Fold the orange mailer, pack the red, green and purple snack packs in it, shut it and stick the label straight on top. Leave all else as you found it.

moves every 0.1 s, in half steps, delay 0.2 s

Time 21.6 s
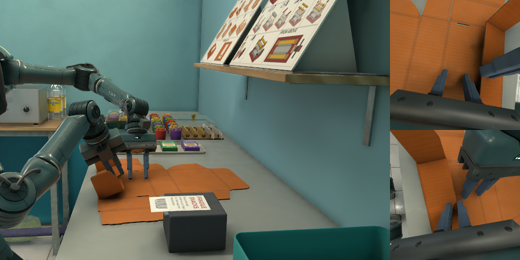C511 R448584504530585544587457523013e416570413 L462590509511588454402501479034e403523585

R505518498 L509438530496494505526
L516428539490486511500
L512454540484482522500
L512476538483478526500
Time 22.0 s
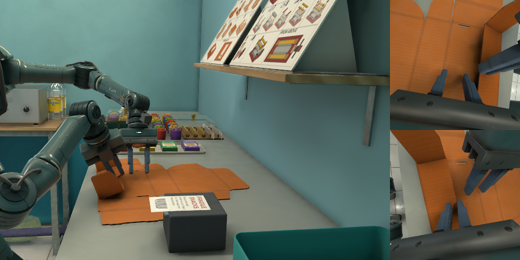C511 R448585504530585544587457523013e416570413 L463584512510588453403499477036e402521587

L511484535480476527500
L510486533480476527500
L509488535482476528500
L512488534483476526500
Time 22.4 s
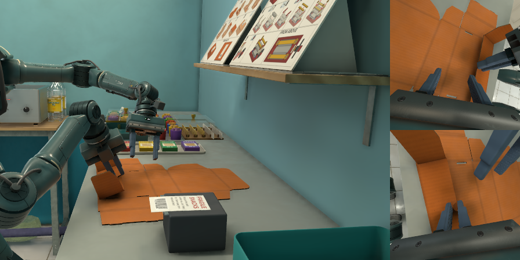C511 R448585504530585544587457523013e416570413 L465576521503581442410476463060e399522591

L512488532480476527500e497508503
Re491508501 L512486534480478527500e497504503
L512486534483478526500
L512488534483476526500
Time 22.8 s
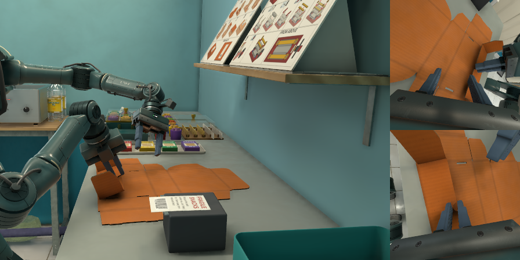C511 R448585504530585544587457523013e415570413 L467573528499573431425454453060e398523592

L512486534480476527500
L512486534480476527500
L514484534483476526500
L514486534483478526500
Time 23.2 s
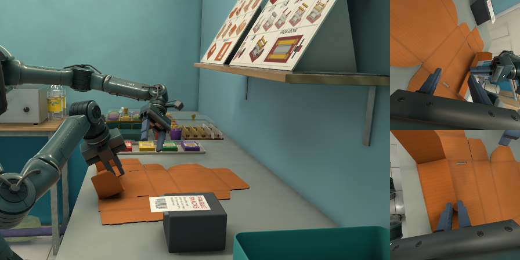C511 R448585504530585544587457523013e415571414 L469570535498562422444434450060e397526592

L514488534480478527500
L514486532480476527500
L516484535482476528500
L516486535482476528500
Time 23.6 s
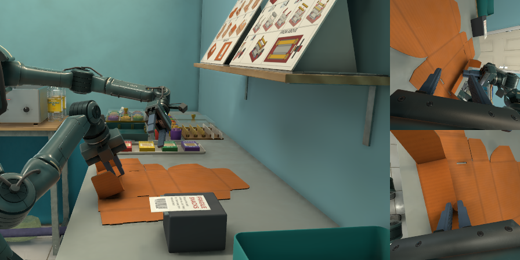C511 R448585504530585544587457523013e415571414 L471567541500552415463421451060e397527592

L516488535483476526500
L516486535481476525500
R503514499497502501511 L515484537481476525500
R503504499 L516486535480478527500
